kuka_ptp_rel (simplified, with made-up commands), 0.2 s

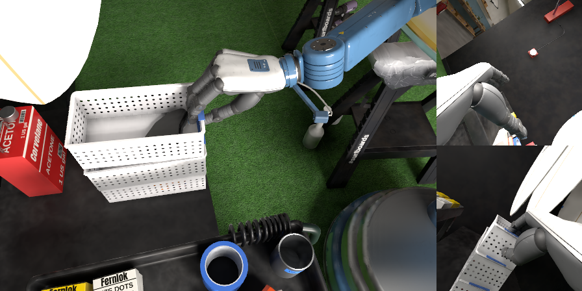R joints -38 40 19 126 -26 -36 73, 552 -591 257, 61 -25 -75, 67 -33 66, 9, tips 21 48 176, 34 82 178, 9 73 178, -14 61 80, -31 59 72. L joints -25 12 -19 132 -32 -8 127, 536 44 379, 55 -82 14, -82 -56 -4, 136, tips 21 15 175, 30 -148 177, 6 -149 178, -18 -150 173, -40 -147 146. Torso joints 313. Camera 743 -235 812, -29 -42 -86, -84 54 2

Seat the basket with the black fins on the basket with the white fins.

R: PTP_REL {A1 -0.06, A2 0.07, A3 0.09, A4 0.10, A5 0.14, A6 -0.08, A7 -0.05}
R: GRIP(8.4)
R: SET_thumb({thumb_x -2.0, thumb_y -9.9, thumb_z 2.0})
R: SET_index({index_x 0.6, index_y 4.6, index_z 0.9})
R: SET_middle({middle_x 0.8, middle_y 5.1, middle_z 2.0})
